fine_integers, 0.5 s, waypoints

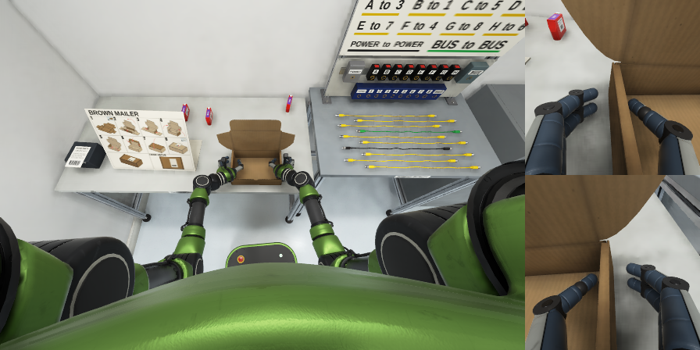R 568 -138 814, 80 -5 -59, -7 -100 0, 41, tips 0 -30 145, 12 27 147, -12 28 147. L 585 103 814, 84 -20 -50, -22 -98 2, 42, tips 0 30 145, 12 -28 146, -12 -29 146. Base. Camera 92 -5 1678, 42 -4 -91, -8 -100 0
56828,-13848,81427,27792,-960,14013,4050,0,-2979,14504,1152,2747,14662,-1151,2816,14661,58508,10283,81356,26021,-2677,14935,4157,0,3018,14500,1152,-2833,14644,-1151,-2865,14644,0,0,0

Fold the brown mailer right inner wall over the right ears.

55312,-13719,86653,27692,-998,14107,4034,0,-2909,14490,1151,2750,14637,-1152,2916,14632,56835,10365,86508,25953,-2607,15216,4016,0,2948,14482,1151,-2807,14649,-1151,-2866,14668,-2,16,0
